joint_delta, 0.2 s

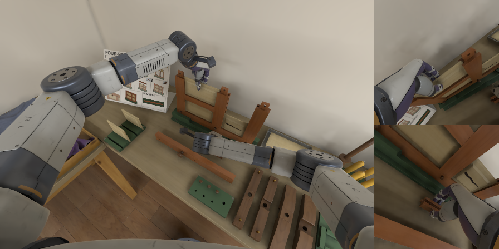R joints 52 20 -87 89 16 -91 106, 545 -77 33, 3 -4 -100, 85 -52 5, 25, tips 15 29 126, 21 69 128, 3 70 129, -10 41 66, -21 39 60. L joints 84 14 -83 63 73 -58 18, 704 -12 274, -3 0 -100, -83 56 2, 11, tips 16 -35 125, 22 -62 127, 3 -60 126, -10 -40 66, -22 -39 59. Torso joints 830. Base. Head 4 50. Camera 127 6 697, 64 5 -77, 7 -100 0

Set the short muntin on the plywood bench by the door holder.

R528515519551528456484520t500488498i501507498m502507497l500500500 L521503512505512475497523t499512499i501491499m502490499r500500499l500500500 B500500500
